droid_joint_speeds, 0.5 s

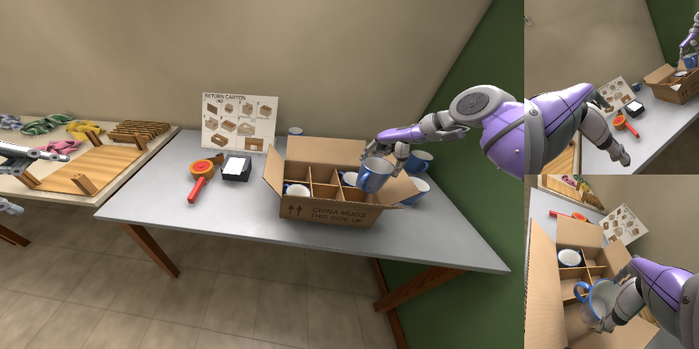R joints 102 52 -70 72 97 -66 -28, 614 -278 1020, -1 0 -100, 72 69 -1, 55, tips 15 0 125, 16 94 126, 6 45 63, -10 43 55. L joints 103 126 -78 116 145 -42 -46, 339 444 1122, 35 -28 -89, -88 24 -42, 66, tips 15 9 124, 15 -100 126, 6 -43 74, -10 -40 66. Torso joints 448. Base. Head 7 41. Camera 163 11 1340, 75 10 -66, 13 -99 0

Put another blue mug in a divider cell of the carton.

[0.00, 0.01, -0.02, 0.00, 0.02, 0.03, -0.02, 0.59, 0.000, 0.000, 0.000, 0.000, 0.000, 0.000, 0.000, 0.000, 0.000, 0.000, 0.000, 0.000, 0.00, 0.00, 0.01, 0.00, 0.00, 0.00, 0.01, 0.31, 0.000, 0.000, 0.000, 0.000, 0.000, 0.000, 0.000, 0.000, 0.000, 0.000, 0.000, 0.000, -0.002, 0.000, 0.000, 0.000, 0.00, 0.00]
